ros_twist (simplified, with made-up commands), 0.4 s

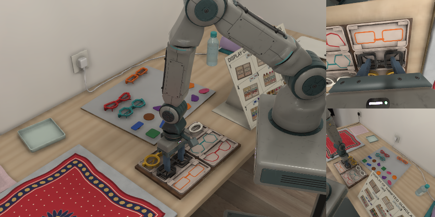R 427 90 816, -1 0 -100, 50 87 -1, 58. Base. Camera 237 992 1719, 19 -78 -59, -97 -23 -2

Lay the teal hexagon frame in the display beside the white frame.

twist: {linear: {x: 0.003, y: -0.002, z: 0.035}, angular: {x: 0.00, y: 0.00, z: 0.00}}
gripper: {position: 0.058}
cmd_vel: {linear: {x: 0.000, y: 0.000}, angular: {z: 0.000}}
